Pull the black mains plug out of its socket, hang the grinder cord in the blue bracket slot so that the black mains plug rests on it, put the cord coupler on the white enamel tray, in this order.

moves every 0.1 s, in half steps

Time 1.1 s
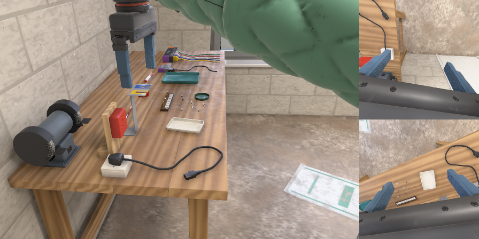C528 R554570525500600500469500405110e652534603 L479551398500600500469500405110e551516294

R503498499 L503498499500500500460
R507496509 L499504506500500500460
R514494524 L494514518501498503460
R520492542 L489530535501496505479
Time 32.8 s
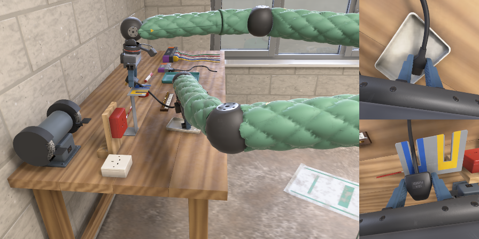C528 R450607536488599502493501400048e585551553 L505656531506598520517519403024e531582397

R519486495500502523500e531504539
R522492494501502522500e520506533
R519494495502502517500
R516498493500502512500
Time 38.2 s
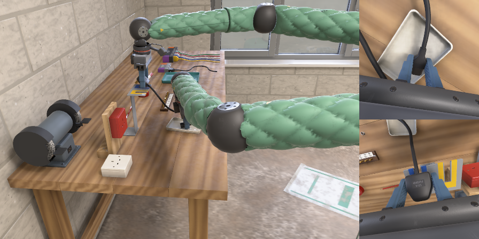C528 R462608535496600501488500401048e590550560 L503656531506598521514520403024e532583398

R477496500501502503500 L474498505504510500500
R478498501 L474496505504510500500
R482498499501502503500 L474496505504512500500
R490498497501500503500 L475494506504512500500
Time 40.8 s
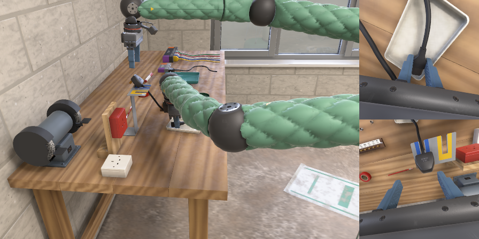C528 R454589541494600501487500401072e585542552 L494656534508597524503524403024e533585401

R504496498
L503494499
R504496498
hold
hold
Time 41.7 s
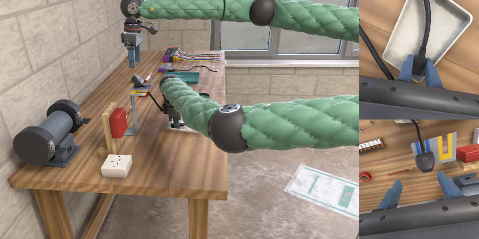C528 R454589541494600501487500401072e585542552 L494658534508597524502524403024e534586402

hold
hold
R516492509500502500500 L502498497500500500511
R528488523500504500500
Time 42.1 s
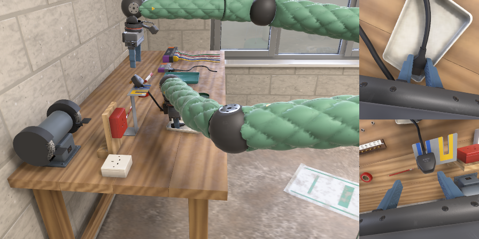C528 R456588543494600501486500401072e586541553 L494658534508597524502524403024e534586402

R543484541502508501500
R552482546501510503500 L503496499
R556478551499510502500 L502484497
R557478552500510500500e529498533 L501466491e501492514
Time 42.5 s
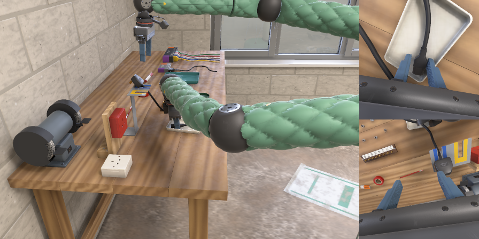C528 R466585553492600501480500402072e596540566 L494657534508597524502524403035e534586402

R556478551500510500500 L497446485e496480507
R556476551500510500500 L498432483e495476504
R556478551500510500500 L506424482e496476500
R554480550502510501500 L512420484e495472501
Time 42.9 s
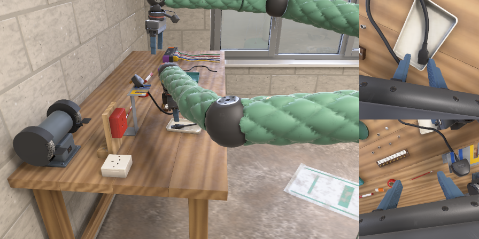C528 R477582564492600502473500404072e606538576 L494643531508597524502524403035e531579397

R546484541501508503500 L519420483e495474497
R532486528 L522430485e497476498
R519492516500502500500 L520442486
L512458488
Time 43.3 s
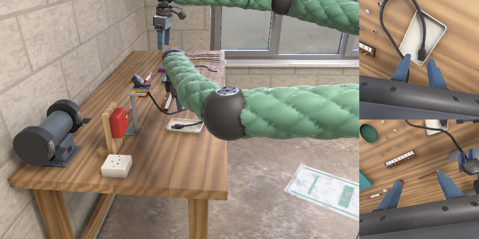C528 R482580570491600503470500405072e614537582 L498631528508597524502524403035e529571392

L507478492
hold
R504496498
L503496499
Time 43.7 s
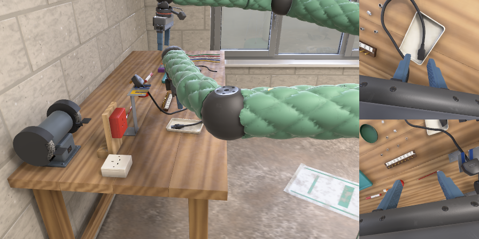C528 R482580570491600503470500405072e614537582 L498629528508597524502524403035e529570392

hold
hold
hold
R500494493
hold
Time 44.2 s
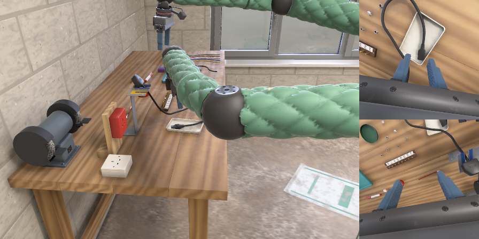C528 R482580570491600503470500405072e614537582 L498629528508597524502524403035e529570392

hold
hold
hold
hold
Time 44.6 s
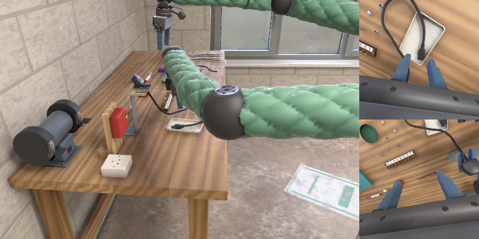C528 R482580570491600503470500405072e614537582 L498629528508597524502524403035e529570392

hold
L502496497
hold
hold
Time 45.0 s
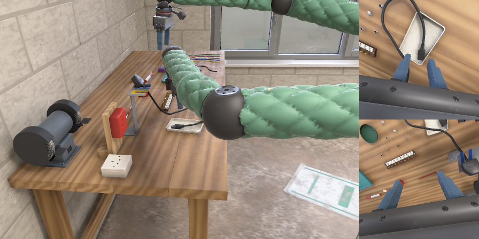C528 R482580570491600503470500405072e614537582 L498629528508597524502524403035e529570392

done
